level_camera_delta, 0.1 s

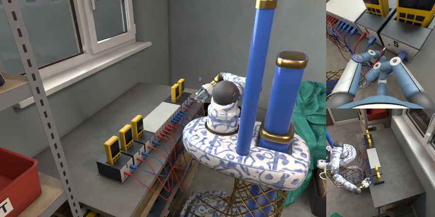R 192 680 1391, -79 54 -29, 15 63 76, 10, tips 0 -7 144, -18 -10 95, -5 10 146. Base. Camera 1501, -2 47 88, 100 4 0

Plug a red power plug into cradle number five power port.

R500500500500500500503t500518487i500500500m510480490
